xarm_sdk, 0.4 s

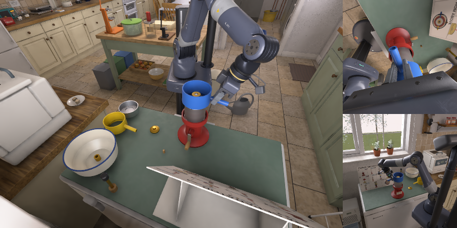R 502 146 259, -11 -41 -90, 97 -26 0, 17. Base. Camera 991 58 645, -71 -12 -69, -12 99 -5
arm.set_servo_cartesian([502.5, 146.2, 259.0, -179.9, 25.3, 75.0])
arm.set_gripper_position(134)
base.move(0.0, 0.0, 0.0)

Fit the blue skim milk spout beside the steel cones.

arm.set_servo_cartesian([502.2, 146.3, 227.6, -180.0, 25.5, 75.0])
arm.set_gripper_position(4)
